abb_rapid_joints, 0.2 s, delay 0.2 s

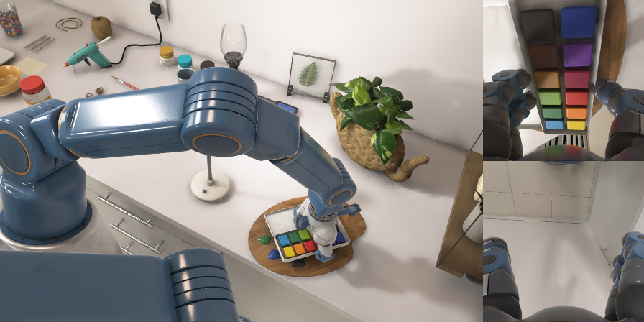R joints -28 38 4 94 -23 60 -45, 446 37 296, 0 0 -100, 0 100 0, 115, tips 0 -72 116, 15 70 117, -15 70 117. L joints 4 59 -44 87 28 36 88, 463 431 49, -3 3 -100, 73 -68 -5, 62, tips 0 42 115, 15 -43 117, -15 -43 117. Torso joints 349. Camera 548 -63 862, -32 57 -76, 87 50 1
T_ROB_R: MoveAbsJ [-27.9,38.0,4.0,94.5,-22.6,60.4,-45.2], vmax, fine, tool0;
T_ROB_R: g_MoveTo 114.6;
T_ROB_R: Set_thumb [0.0,-71.6,115.8];
T_ROB_R: Set_index [15.2,70.4,117.4];
T_ROB_R: Set_middle [-15.2,70.4,117.4];
T_ROB_L: MoveAbsJ [4.4,59.4,-43.7,86.5,28.0,36.4,88.4], vmax, fine, tool0;
T_ROB_L: g_MoveTo 61.5;
T_ROB_L: Set_thumb [0.0,41.5,115.5];
T_ROB_L: Set_index [15.2,-42.6,117.4];
T_ROB_L: Set_middle [-15.2,-42.6,117.2];
Set_torso [349.2];

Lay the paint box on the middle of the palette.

T_ROB_L: MoveAbsJ [5.9,61.7,-42.5,85.4,28.8,34.8,88.1], vmax, fine, tool0;
T_ROB_L: g_MoveTo 47.1;
T_ROB_L: Set_thumb [0.0,23.6,110.6];
T_ROB_L: Set_index [15.2,-26.7,114.4];
T_ROB_L: Set_middle [-15.2,-27.8,114.4];
